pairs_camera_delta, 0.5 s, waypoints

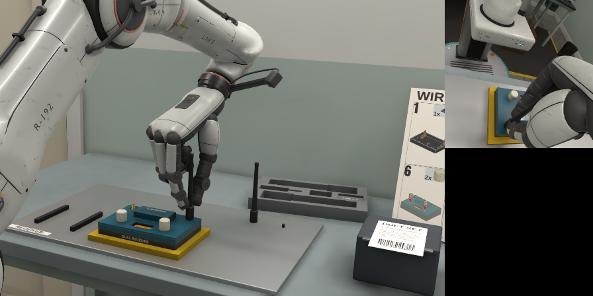R -58 86 967, 2 99 16, -75 12 -65, 0, tips 20 52 177, 23 81 178, 9 64 89, -14 61 79, -31 60 72. Base. Camera 396, 4 -97 -24

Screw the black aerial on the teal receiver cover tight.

position x=+0 y=+0 z=-1 rotation rx=+0.1 ry=-0.1 rz=+0.0 grip=+5 thumb thumb_x=+1 thumb_y=-5 thumb_z=+0 index index_x=-1 index_y=+5 index_z=+0 middle middle_x=+0 middle_y=-5 middle_z=+10 ring ring_x=+0 ring_y=-2 ring_z=+6 little little_x=+1 little_y=-4 little_z=+10 | base forward=+0 left=+0 turn_left=+0.0
